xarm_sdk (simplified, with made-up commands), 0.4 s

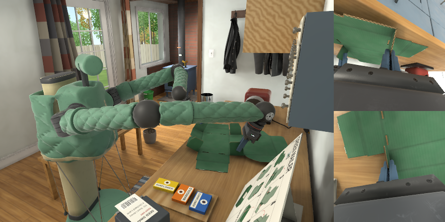R 941 -183 44, -43 -1 -90, 0 100 -1, 3. L 739 44 72, 61 1 -80, 0 100 1, 3. Base. Camera 853 -1140 570, -24 91 -34, 97 25 -4
right.set_servo_cartesian([940.8, -183.2, 43.9, -179.3, -25.3, 179.8])
right.set_gripper_position(24)
left.set_servo_cartesian([738.7, 43.8, 72.3, 179.5, 37.3, 179.8])
left.set_gripper_position(23)
base.move(0.0, 0.0, 0.0)

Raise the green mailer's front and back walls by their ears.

right.set_servo_cartesian([917.0, -183.4, 54.2, -179.4, 0.8, 180.3])
right.set_gripper_position(32)
left.set_servo_cartesian([789.3, 41.5, 61.4, 180.1, 2.3, 180.6])
left.set_gripper_position(31)
